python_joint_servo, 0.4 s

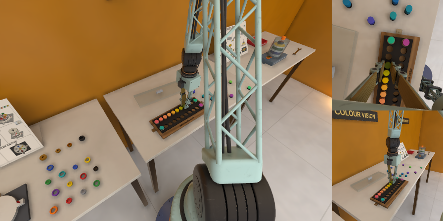R joints 34 42 126 -1 12 -123, 536 -338 911, 0 0 -100, -100 0 0, 23. Torso joints 218. Camera 43 165 1645, 53 -38 -76, -58 -81 0
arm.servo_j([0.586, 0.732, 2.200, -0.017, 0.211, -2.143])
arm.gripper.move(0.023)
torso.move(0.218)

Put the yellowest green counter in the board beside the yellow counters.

arm.servo_j([0.587, 0.738, 2.201, -0.018, 0.203, -2.143])
arm.gripper.move(0.040)
